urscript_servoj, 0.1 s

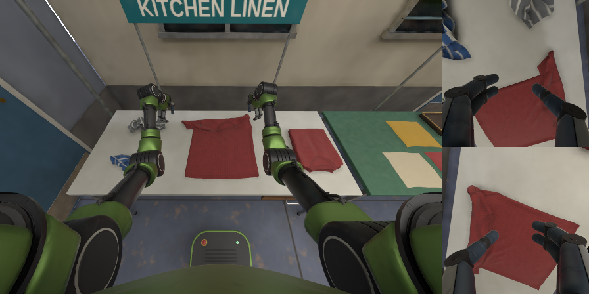R joints -1 46 63 14 -68 153, 794 -198 1043, 9 -7 -99, -90 -43 -5, 56, tips 0 -37 145, 12 36 146, -12 36 147. L joints 10 45 64 20 -71 143, 781 322 1037, 9 8 -99, 91 -42 5, 55, tips 0 36 145, 12 -36 146, -12 -36 147. Torso joints 677. Base. Head 0 55. Camera 102 2 1672, 57 0 -82, 0 -100 0
servoj([-0.0099, 0.7962, 1.1079, 0.2390, -1.1842, 2.6627]) # right
rq_move(143) # right
set_thumb([0.000, -0.037, 0.145]) # right
set_index([0.012, 0.036, 0.146]) # right
set_middle([-0.012, 0.036, 0.147]) # right
servoj([0.1807, 0.7811, 1.1210, 0.3518, -1.2308, 2.4896]) # left
rq_move(144) # left
set_thumb([0.000, 0.036, 0.145]) # left
set_index([0.012, -0.036, 0.146]) # left
set_middle([-0.012, -0.036, 0.147]) # left
set_torso([0.677])
set_base([0.000, 0.000, 0.0000])
set_head([0.0000, 0.9599])

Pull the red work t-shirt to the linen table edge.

servoj([-0.0099, 0.8071, 1.0824, 0.2404, -1.1728, 2.6597]) # right
set_thumb([0.000, -0.037, 0.146]) # right
set_index([0.012, 0.036, 0.147]) # right
servoj([0.1793, 0.7914, 1.0959, 0.3519, -1.2192, 2.4862]) # left
set_thumb([0.000, 0.037, 0.146]) # left
set_base([-0.017, 0.002, -0.0006])
set_head([-0.0007, 0.9569])
